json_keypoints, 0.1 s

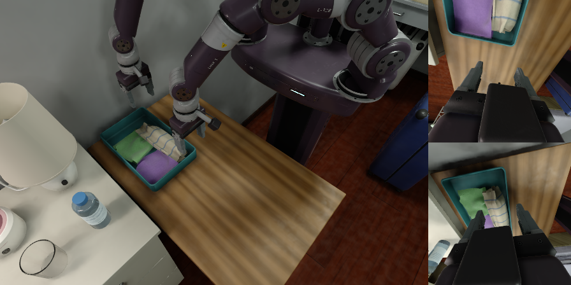R 399 -374 169, 0 -1 -100, -100 0 0, 72. L 413 -108 165, 0 -1 -100, -100 0 0, 72. Base. Camera 706 275 790, -43 -42 -80, -68 73 -2
{"right": {"points": [399.6, -372.8, 289.3, 445.0, -373.5, 169.1, 353.3, -373.9, 169.5]}, "left": {"points": [413.6, -106.9, 285.2, 367.4, -107.9, 165.3, 459.0, -107.6, 165.0]}, "base": [0.0, 0.0, 0.000]}

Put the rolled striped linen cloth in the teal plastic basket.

{"right": {"points": [385.8, -367.6, 307.3, 433.2, -367.7, 186.9, 336.4, -368.1, 187.7]}, "left": {"points": [409.2, -74.3, 301.1, 360.3, -74.3, 181.4, 456.3, -74.1, 180.8]}, "base": [0.2, 0.0, 0.000]}
